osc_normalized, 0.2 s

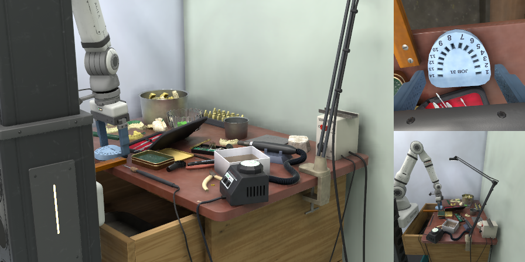R 209 -329 25, 1 -10 -100, 100 8 0, 91. Base. Camera -1098 339 469, 78 -56 -27, -58 -81 -2

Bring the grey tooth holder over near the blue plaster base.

[0.000, 0.000, 0.123, 0.000, 0.000, 0.000, -0.66, 0.000, 0.000, 0.000]
